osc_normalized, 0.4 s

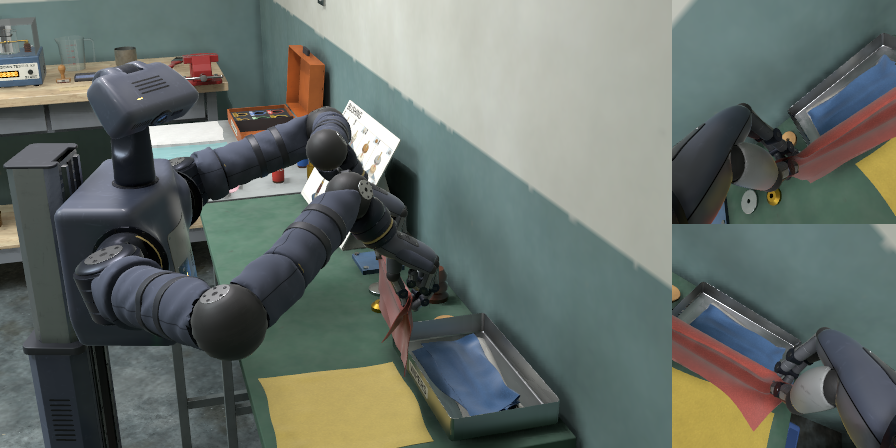R 527 -156 204, -2 3 -100, 98 19 -1, 0, tips 17 40 124, 24 52 126, 6 52 126, -10 43 56, -22 42 51. L 488 44 202, -1 -3 -100, -98 -19 1, 0, tips 17 -37 125, 24 -50 126, 6 -50 125, -10 -43 56, -22 -42 51. Base. Camera 477 -1406 843, -5 93 -37, 100 5 -2

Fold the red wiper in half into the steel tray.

[0.229, -0.151, -0.007, 0.001, -0.001, 0.076, 1.00, 0.000, 0.000, 0.000, 0.000, 0.000, 0.000, 0.000, 0.000, 0.000, 0.000, 0.000, 0.000, 0.000, 0.000, 0.000, 0.168, -0.164, -0.002, -0.002, -0.001, 0.083, 1.00, 0.000, 0.000, 0.000, 0.000, 0.000, 0.000, 0.000, 0.000, 0.000, 0.000, 0.000, 0.000, 0.000, 0.000, 0.000, 0.000, 0.000, 0.000]
